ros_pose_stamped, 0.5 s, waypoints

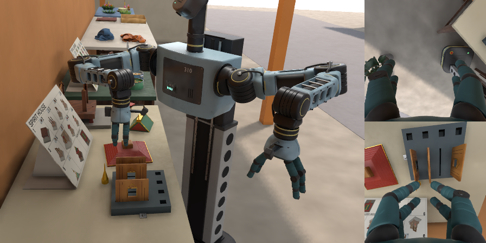R 375 -42 944, -1 -2 -100, 70 72 -2, 20, tips 19 -18 131, 19 18 131, -19 18 131, -19 -18 131. L 304 506 1006, 0 0 -100, 0 -100 0, 112, tips 19 66 131, 19 -66 131, -19 -66 131, -19 66 131. Base. Camera 1068 800 1500, -71 -58 -40, -65 75 6
right_pose: {position: {x: 0.3752, y: -0.0416, z: 0.9443}, orientation: {x: 0.375, y: 0.927, z: -0.011, w: 0.001}}
right_gripper: {position: 0.0198}
right_thumb: {thumb_x: 0.0186, thumb_y: -0.0181, thumb_z: 0.1309}
right_index: {index_x: 0.0186, index_y: 0.0179, index_z: 0.1308}
right_middle: {middle_x: -0.0186, middle_y: 0.0180, middle_z: 0.1309}
right_ring: {ring_x: -0.0186, ring_y: -0.0184, ring_z: 0.1305}
left_pose: {position: {x: 0.3035, y: 0.5061, z: 1.0060}, orientation: {x: 1.000, y: 0.000, z: -0.001, w: 0.000}}
left_gripper: {position: 0.1117}
left_thumb: {thumb_x: 0.0186, thumb_y: 0.0661, thumb_z: 0.1310}
left_index: {index_x: 0.0186, index_y: -0.0662, index_z: 0.1310}
left_middle: {middle_x: -0.0186, middle_y: -0.0662, middle_z: 0.1310}
left_ring: {ring_x: -0.0186, ring_y: 0.0662, ring_z: 0.1310}
base: {forward: 0.0000, left: 0.0000, turn_left: 0.000}

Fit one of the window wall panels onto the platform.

right_pose: {position: {x: 0.3561, y: -0.0077, z: 0.8755}, orientation: {x: 0.339, y: 0.941, z: -0.002, w: 0.000}}
right_gripper: {position: 0.0201}
right_thumb: {thumb_x: 0.0186, thumb_y: -0.0187, thumb_z: 0.1305}
right_index: {index_x: 0.0186, index_y: 0.0181, index_z: 0.1308}
right_middle: {middle_x: -0.0186, middle_y: 0.0182, middle_z: 0.1309}
right_ring: {ring_x: -0.0186, ring_y: -0.0184, ring_z: 0.1304}
left_pose: {position: {x: 0.3033, y: 0.5056, z: 1.0064}, orientation: {x: 1.000, y: 0.000, z: -0.001, w: 0.001}}
